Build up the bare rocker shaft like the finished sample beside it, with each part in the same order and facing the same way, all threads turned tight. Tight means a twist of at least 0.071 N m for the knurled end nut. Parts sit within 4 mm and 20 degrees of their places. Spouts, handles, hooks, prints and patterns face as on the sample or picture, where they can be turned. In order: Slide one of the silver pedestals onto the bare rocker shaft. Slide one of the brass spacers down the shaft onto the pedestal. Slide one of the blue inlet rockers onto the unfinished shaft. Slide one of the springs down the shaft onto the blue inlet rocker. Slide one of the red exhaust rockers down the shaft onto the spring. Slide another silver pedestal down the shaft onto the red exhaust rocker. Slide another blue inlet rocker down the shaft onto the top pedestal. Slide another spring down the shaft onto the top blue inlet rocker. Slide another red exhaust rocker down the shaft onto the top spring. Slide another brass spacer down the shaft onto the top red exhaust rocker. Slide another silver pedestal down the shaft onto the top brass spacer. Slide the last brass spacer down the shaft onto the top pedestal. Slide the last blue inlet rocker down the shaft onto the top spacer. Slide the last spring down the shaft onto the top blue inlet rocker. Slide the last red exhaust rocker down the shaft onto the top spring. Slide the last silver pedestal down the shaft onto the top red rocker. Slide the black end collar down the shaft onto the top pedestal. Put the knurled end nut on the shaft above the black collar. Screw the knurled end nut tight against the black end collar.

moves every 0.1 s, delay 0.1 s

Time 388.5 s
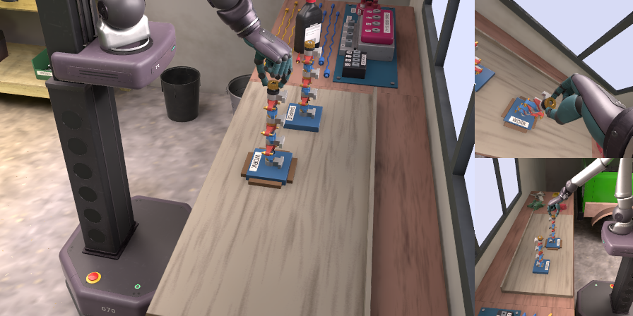C536 R521645524500600500596500473011t515529624i515565625m507545563r490543556l478542551e439535564

hold
R499500500500498500500t501510497i502490497
R499500500500494500500t500502500i500498500
R499500500500479500500t500498500i500502500
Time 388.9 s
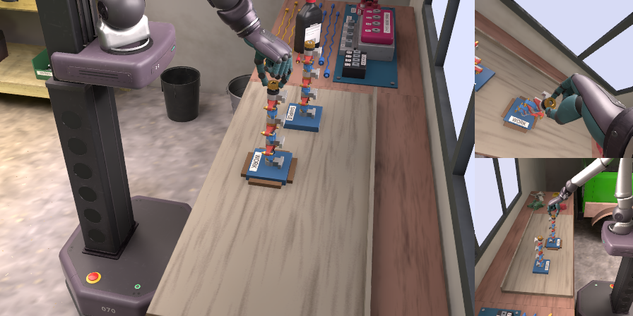C536 R521645524500600500597500475012t515528624i515565625m507545563r490543556l478542551e439535564

R500500500500463500500t500496500i500504500
R500501500500449499500t500494500i500505500m500500502r500499501l500499501
R500500500500443499500i500505500m500499505r500499502
R500499500500440499500i500502500m500498507r500498506l501498505
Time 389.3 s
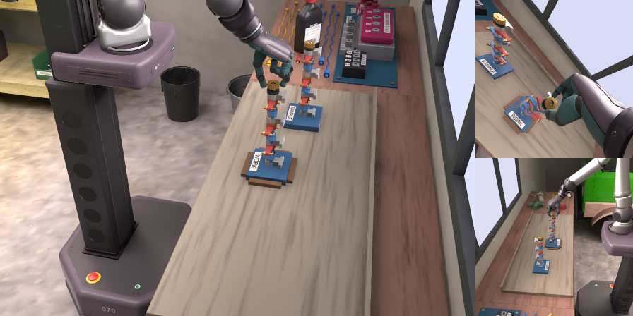C536 R521645524499600500598501519019t515523624i515570625m507545564r490542556l478541551e439537556

R499499500500439500500t500499500m500499508r500499504l501499504
R499500500501439500500
R499500500501439500500m499500504r500500502l501499503
R499501501500439500500
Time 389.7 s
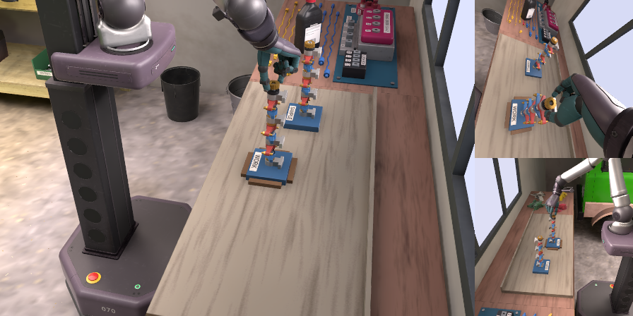C536 R521645524500600500559500580021t515522624i515572625m507544573r490541561l479540555e445544541

R498500501500439500500m500500501r500500502
R498500501500439501500r500500502l500500502
R498500501500439501500r500500502e536524490
R499500501499439501500r500500502
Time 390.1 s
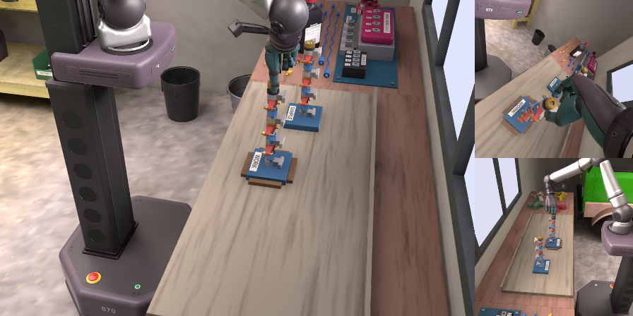C536 R521646524501600500488500599021t515522624i515572625m506543574r490541564l479539558e455553530

R499500502499439500500t500505500i500496500
R499499502499440500500r500499501
R499499502500442501500t500505500i500496500
R500499501500460501500t500505500i500496500r500500501
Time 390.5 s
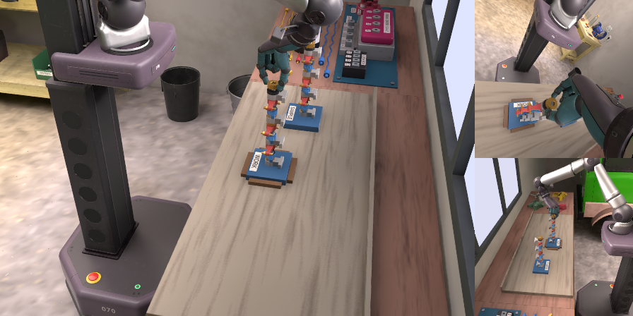C536 R521646524501600500424501565015t515526624i515569625m507543574r490540566l479539559e465559530

Rt499500500i500496500
R499500501499496500500i500496500
Rt500503499i500499499
Rt501510498i501493498m500500499r500500498l500500499
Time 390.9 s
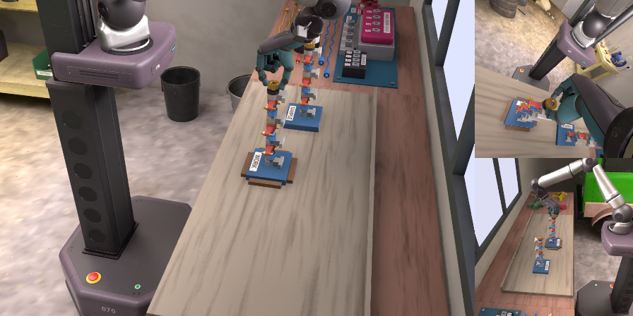C536 R521646524500600500410500544013t515526625i515565625m507543574r490540566l479539559e469560532

Rt501516496i502487496m500500497r500500497l500500497
Rt501518495i502484495l501500497
R499499500m500500497r500500497
Rm500500497r500500497l501501497
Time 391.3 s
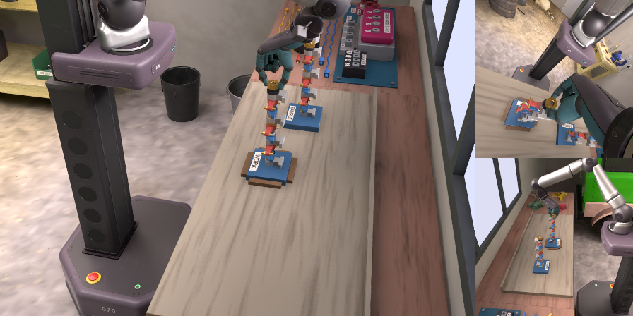C536 R521646524500600500410500544010t515529624i515564625m507544571r490540563l479539557e469560532

R499499500500510500500m500500497
R499499501500529500500m500500497r500500497l500500498
R499499500500547500500m500500497r500500497l500500498
R499499500500557500500
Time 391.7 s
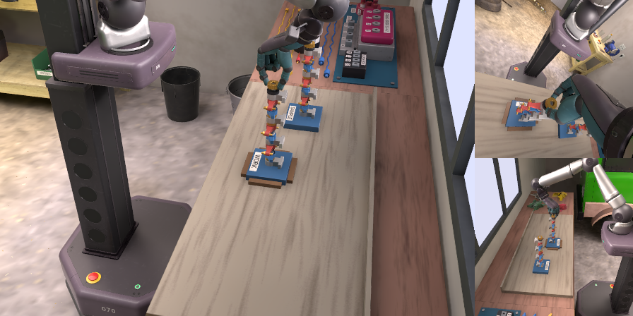C536 R521646524500600500421500561010t515529624i515564625m507544568r491540560l479539554e468560531

R499499500500560499500m500500497r499501498l500501498
R500499500500561499500
R500499500501561499500
R500499500501561499500m500501498r500501499l500501499
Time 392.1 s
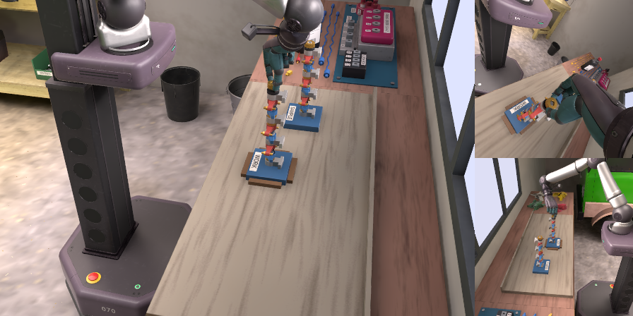C536 R521646524500600499482501598010t515529624i515564625m507544564r490541558l479540552e459556530

R500499500500560499500
R499499500500560500500
R499499500500560500500r500501499l500501500
R499499499500561500500
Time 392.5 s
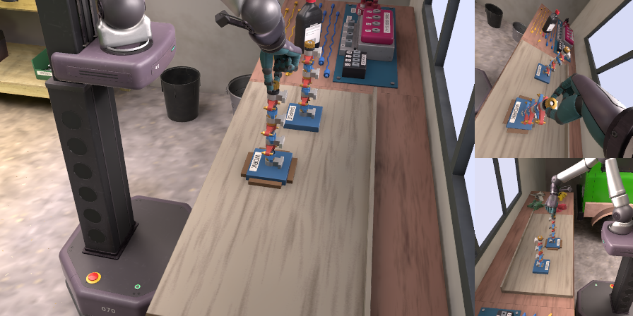C536 R521646524499600500553500585011t515529624i515564625m507545563r490542557l478541551e448547536

R499499499500561499500
R499499499499560499500
R499499499499557499500
R499499499499551500500
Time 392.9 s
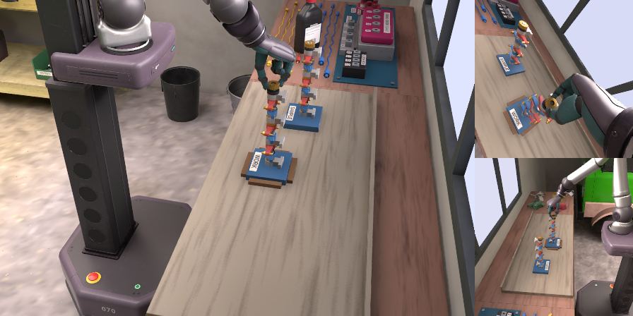C536 R521646524500600501597500526011t515529624i515564625m507545563r490542556l478542551e440539550

R498500499500546500500
R499499499500534500500t500509498i501492498
R499499500499518499500t500499500i500499500
R499499500499495500500t500498500i500502500
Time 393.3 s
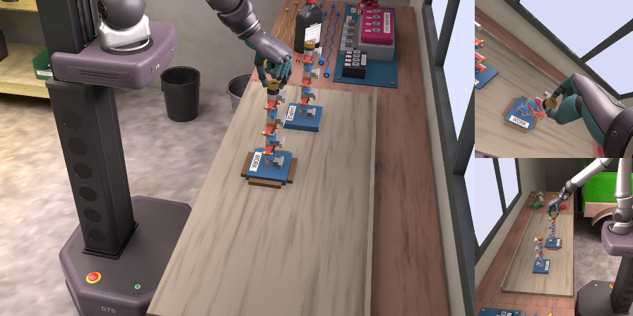C536 R521646524500600501597500475011t515528624i515564625m507545563r490542556l478542551e439535563

R499500499500473500500t500496500i500504500
R499500499500455500500t500496500i500504500
R500499500500445499500
R500498500500440499500t500497500m500499504r500498502l500499501
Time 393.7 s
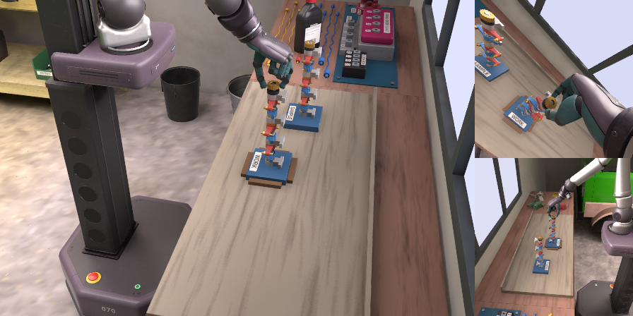C536 R521646524499600500600501508018t515524624i515569625m507545563r490542556l478542551e439536558

R500499501501439500500i500501500m500499506r500498506l501498505e518520456
R499499500501439500500i500502500m499500507l500499503
R499500500501439500500m499500506l501499505
R499500500500439500500m500500505r500500502l500499504
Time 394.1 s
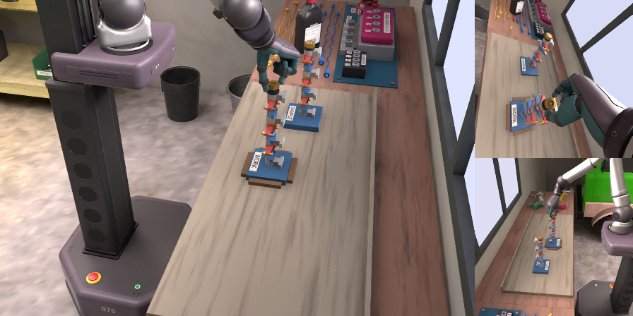C536 R521646524500600500568500573020t515522624i515571625m506544569r490540562l478540555e444543543

R499500501500439500500r500500502
R499499501500439500500m500500502r500500502l500499502
R498499501500440501500r500500502
R498499501500440501500r500500502l501500501
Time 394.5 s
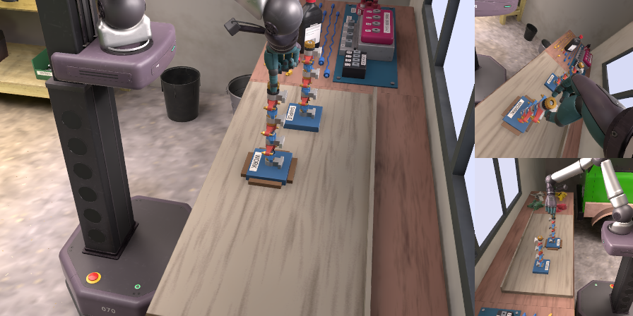C536 R521646524501600500499500600021t515522624i515572625m506543573r490540564l478539559e453552531

R499500502500439501500m500500501
R500500502499439500500t500505500i500496500
R500500501499439500500
R499499501499450500500t500505500i500496500
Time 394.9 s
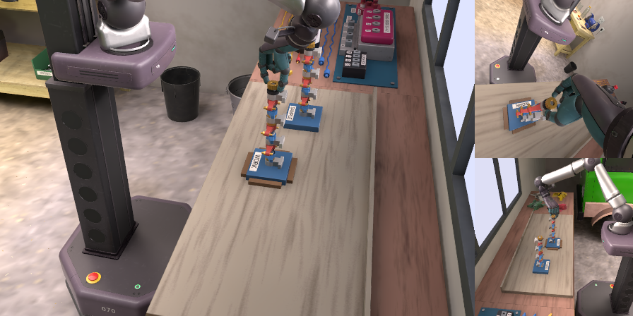C536 R521646524501600500432500573017t515524624i515570625m506543574r490540566l479539559e464560529

Rt500504500i500496500
Rt500504500i500496500
R499499501t500499500i500496500
Rt500504499i500497499
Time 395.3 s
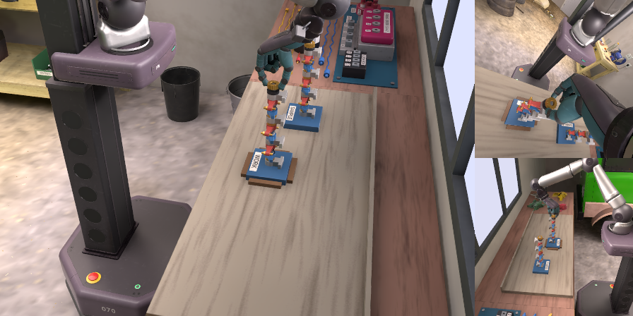C536 R521646524500600500411500546013t515527625i515567625m506543574r490540566l479539559e468560531

R499499501500501500500t500511497i501491497m500500498r500500498l500500499
Rt501517495i502486496m500500497r500500497l500500497
Rt501518495i502485496m500500497
R499499500500510500500m500500497r500500497l501500497
R499499500500529500500i502485495m500500497r500500497
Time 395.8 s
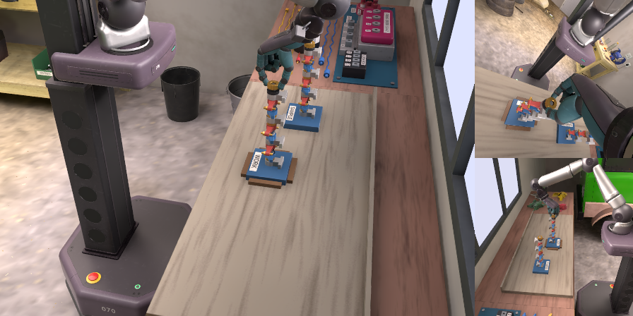C536 R521646524500600500411500546011t515529624i515565625m506543572r490540563l479539557e468560531

R499500500500547500500m500500497l501501498
R499499501500557500500m500500497r500500497l500500498
R499499500500560500500
R500499500501560500500m500500497r500501497l500500498
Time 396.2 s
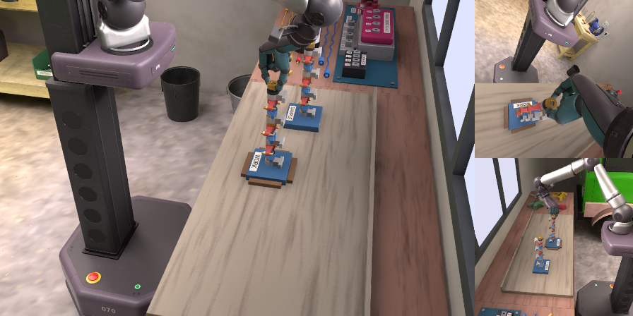C536 R521646524500600500441500581010t515529624i515565625m507544568r490540560l479540554e464559529

R500499500501561499500
R500499500500561499500m500500497l500501498e469474517
R500499500500561499500
R500499500500560500500m500501498r499501499l500501499
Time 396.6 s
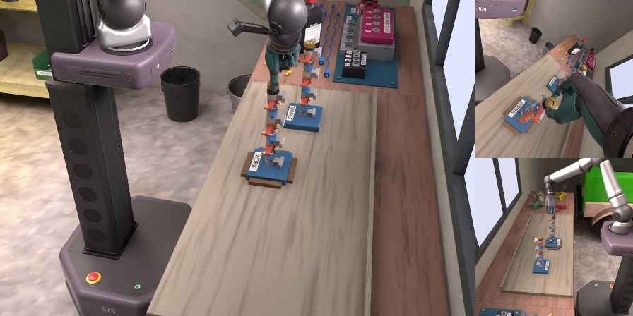C536 R521646524500600500512500599010t516529624i515565625m507544565r490541557l479540552e453552531

R500499500500560500500
R499499500500560499500
R499499500500560499500m500501500r500502499l500501500
R499499500500560499500
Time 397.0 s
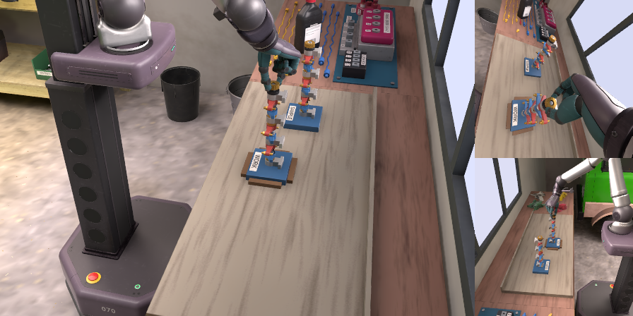C536 R521646524499600500576500565011t516529624i515565625m507544563r490542556l478541551e443543542

R499499500499558500500
R499499500499552500500
R499500500499547500500i502486496
R500499500500534499500t500508498i501493498
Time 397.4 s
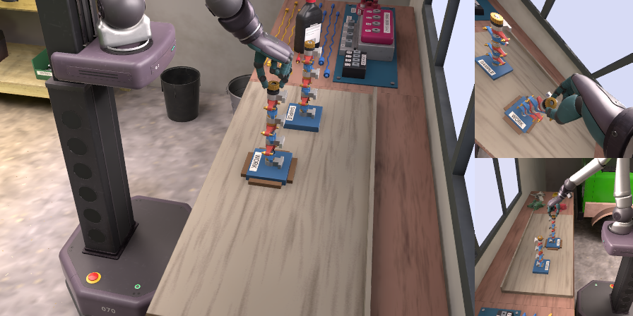C536 R521646524499600500600501500011t515529624i515565625m507545563r490543556l478542551e439536558

R500499500499517499500t500499500i501500500
R500499499500493500500t500498500i500502500
R500500499500472500500t501496500i500504500
R500500499500456500500t501496500i500504500
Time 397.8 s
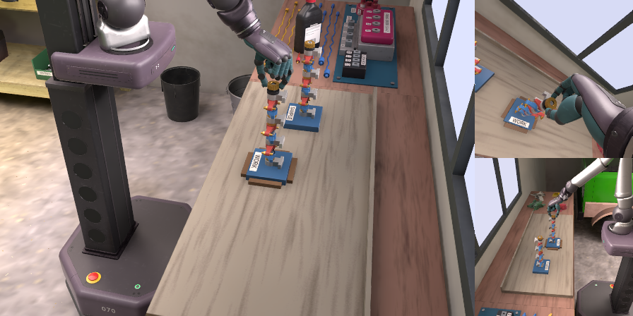C536 R521646524500600500597500474014t515527624i515566625m507545563r490543556l478542551e439535564

R500499500500446499500t500496500i500502500m500500501r500499501l500500501
R500499500500441499500i500501500m500499505r500498504l501498503
R499499500501439499500i500501500m500500506r500499503l500499503
R499499500501439500500m500500506r500498506l501498505
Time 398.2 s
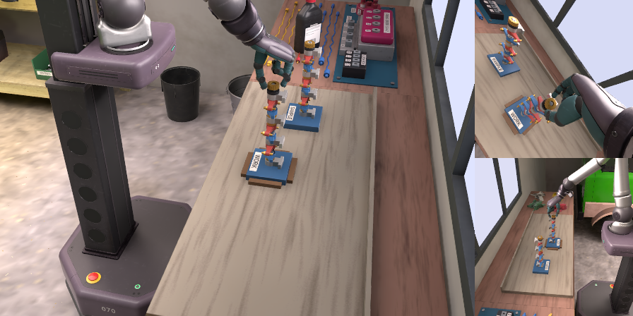C536 R521646524500600499594500533020t516523624i515570625m507545565r490542557l478541552e440539550

R498500501500439500500i500501500m500500505r500499504l500499503e525526461
R498500501500439500500m500499505r500500504l500500503
R499500501500439500500m499500502r500500502l500500502
R499500501500439501500m499500502r500500502
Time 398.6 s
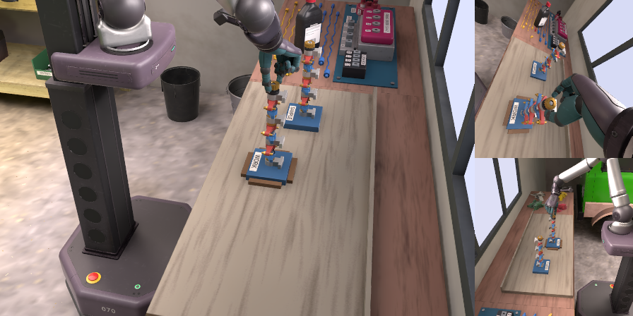C536 R521646524501600500546500589021t516522624i515571625m507544572r490541563l478539557e447547536

R499500501500439501500m500500501r500500502l501500501
R499500501500439501500r500500502l501500501
R499499501500439500500
R499499501499439500500t500505500i500497500
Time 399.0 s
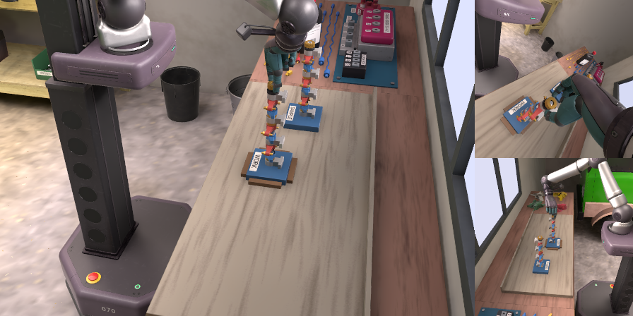C536 R521646524500600500474500596021t516522624i515571625m506544574r490541565l479539559e459557528

R498499501499440500500
R499500501499450501500t500505500i500497500
Rt499505500i499497500
Ri499497500
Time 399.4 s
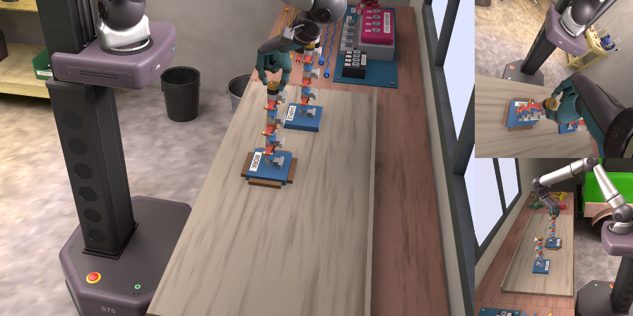C536 R521646524501600500417500555015t516527624i515569625m506544574r490541566l479539559e467561530

R499499501500499500500t499499500i500496500
Rt500503499i501498500
Rt500511497i501492498m500500498r500500498l500500499
Rt501517495i502487496m500500497r500500497l500500497
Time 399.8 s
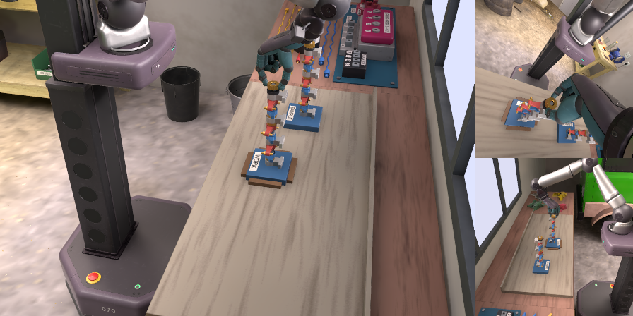C536 R521646524500600500412500547014t516527625i515567625m507544574r490541566l479539559e468561530

Rm500500497
Rt500513497i501490498m500500497r500500497l501501497
Rt500508498i501494499m500500497r500500497
R498499502m500500497l501501498
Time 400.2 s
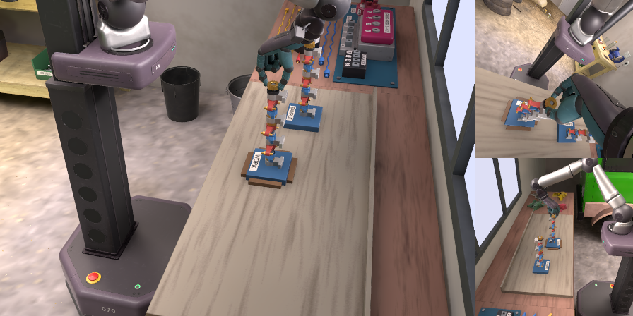C536 R521646524500600500412500548011t516529624i515566625m507544570r490541563l479540556e468561530

Rm500500497r500500497l500500498
Rt501510498m500500497l500500498
Rt501512497i501492498m500500497r500501497l500500498
Rt501514496i501490497m500500497l500501498
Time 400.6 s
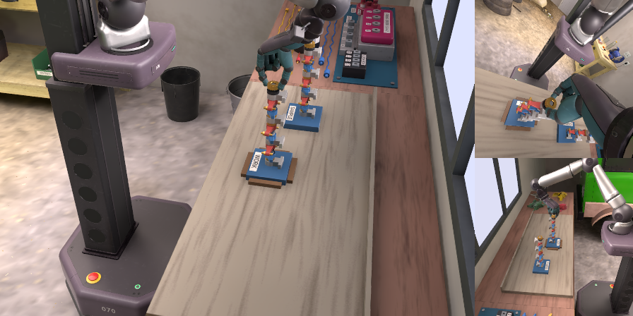C536 R521646524500600500412500548012t516528624i516566625m507544566r490541559l479540553e468561530

Rt501515496i501489497r500501498
R499499501500502500500t501518495i501487496m500501498
R499499501500519500500t501519494i502486495r499501499l500501499
R499499501500539500500i502486496
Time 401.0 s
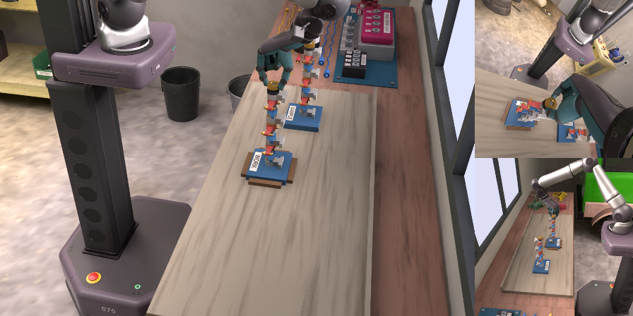C536 R521646524500600500413500549011t516529624i515565625m507545563r490542557l478541551e468561530

R499499501500554500500r499501499
R499499501500559500500
R499499501500561500500
R499499501501561500500
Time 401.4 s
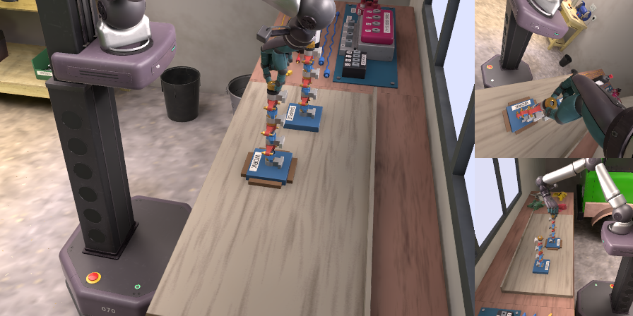C536 R521646524500600500458500591011t515529624i515565625m507545563r489543556l478542551e462559528

R499499501501561499500
R500499501500561499500e469472522
R500499501500562499500t503518495
R500499501500562500500
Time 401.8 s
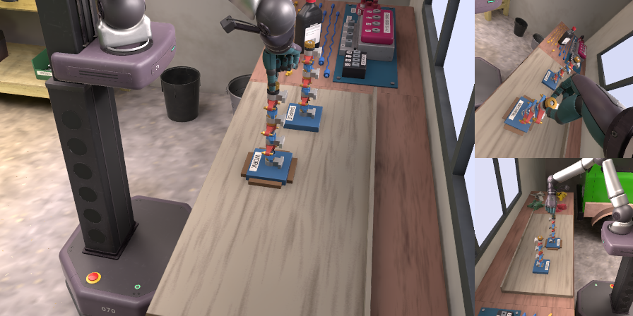C536 R521646524500600500531500595011t515529624i515565625m507545563r489543556l478542551e451551532

R499499501500561500500
R499499501500561500500
R499499501500561499500
R499499501499561499500
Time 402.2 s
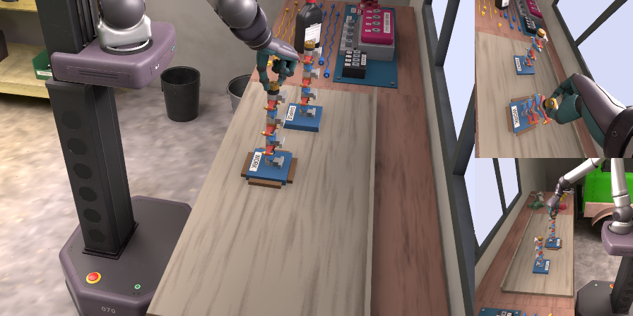C536 R521646524499600501587500549011t515529624i515564625m507545562r489543556l478542551e442542544

R499499500499555499500
R499499501499548500500
R499500500500541500500t503515496i502489497
R499499500499527500500t501505499i501495499
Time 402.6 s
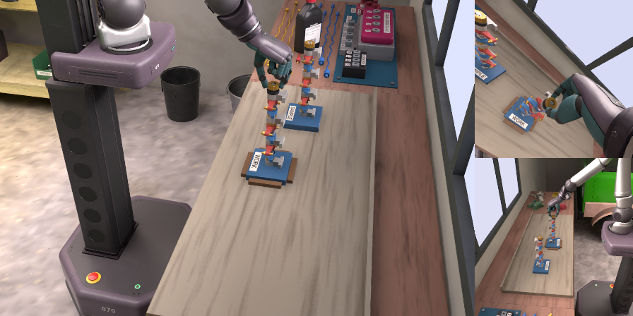C536 R521646524499600501599501486011t515529624i515565625m507545562r489543556l478542551e438536559

R499499500499510499500t500499500i500501500
R499500500499487500500t500497500i500502500
R499500500500468500500t501495500i500504500
R500499500500454500500t501493500i500505500m500499505r500498503l500499501
